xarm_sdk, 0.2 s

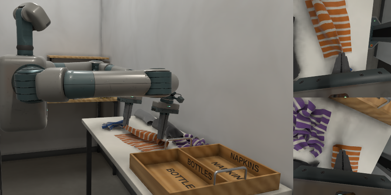R 634 -120 54, -16 -2 -99, -98 -13 16, 2. L 543 124 62, -15 -2 -99, -98 -13 15, 2. Base. Camera 47 -1274 445, 40 90 -16, 92 -40 4
right.set_servo_cartesian([633.9, -119.5, 53.9, 171.0, 0.1, -82.2])
right.set_gripper_position(13)
left.set_servo_cartesian([543.0, 123.8, 61.9, 171.2, 0.3, -82.4])
left.set_gripper_position(13)
base.move(0.0, 0.0, 0.0)

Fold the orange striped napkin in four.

right.set_servo_cartesian([620.1, -122.5, 49.3, 171.4, 0.0, -81.2])
right.set_gripper_position(0)
left.set_servo_cartesian([529.2, 120.8, 52.3, 171.6, 0.1, -81.9])
left.set_gripper_position(0)
base.move(0.0, 0.1, 0.0)
